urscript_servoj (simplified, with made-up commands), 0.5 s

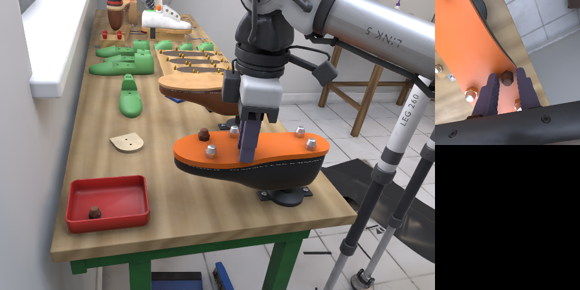R joints -38 97 77 106 80 100 144, 699 -127 128, 0 0 -100, 55 83 0, 25. Torso joints 589. Camera 998 188 395, -52 -67 -53, -82 56 10
servoj([-0.6605, 1.6960, 1.3502, 1.8428, 1.3884, 1.7496, 2.5126])
rq_move(197)
set_torso([0.589])

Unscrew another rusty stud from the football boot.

servoj([-0.6589, 1.6899, 1.3458, 1.8432, 1.3941, 1.7549, 2.6192])
rq_move(238)
